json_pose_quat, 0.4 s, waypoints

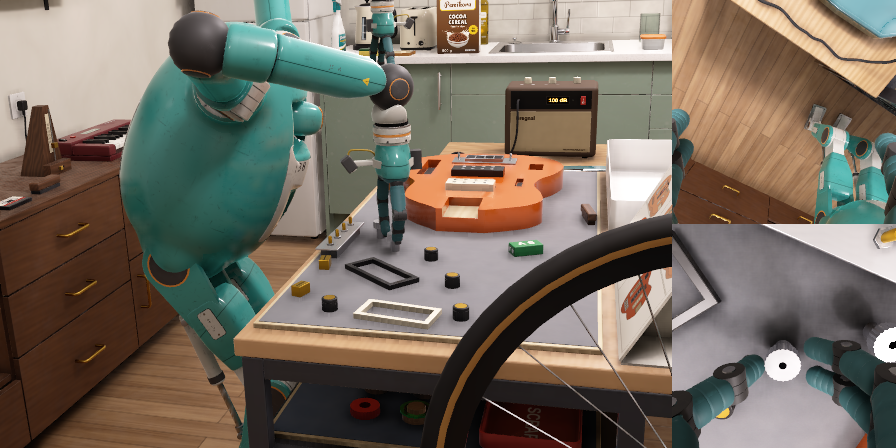R 371 -434 903, 1 0 -100, -23 97 0, 28, tips 0 -22 144, 12 22 146, -12 23 146. L 289 452 1055, 0 0 -100, 34 -94 0, 126, tips 0 75 145, 12 -74 147, -12 -74 147. Base. Camera 468 -1771 1324, -14 95 -29, 99 13 -4
{"right": {"position": [0.371, -0.434, 0.903], "rotation": [0.002, -0.117, 0.993, -0.002], "gripper": 0.028, "thumb": [0.000, -0.022, 0.144], "index": [0.012, 0.022, 0.146], "middle": [-0.012, 0.023, 0.146]}, "left": {"position": [0.289, 0.452, 1.055], "rotation": [0.001, 0.985, 0.175, 0.001], "gripper": 0.126, "thumb": [0.000, 0.075, 0.145], "index": [0.012, -0.074, 0.147], "middle": [-0.012, -0.074, 0.147]}, "base": [0.000, 0.000, 0.000]}

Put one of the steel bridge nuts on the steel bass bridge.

{"right": {"position": [0.371, -0.434, 0.900], "rotation": [0.003, -0.117, 0.993, -0.001], "thumb": [0.000, -0.021, 0.146], "index": [0.012, 0.020, 0.147], "middle": [-0.012, 0.022, 0.147]}, "left": {"rotation": [0.001, 0.985, 0.174, 0.001]}}
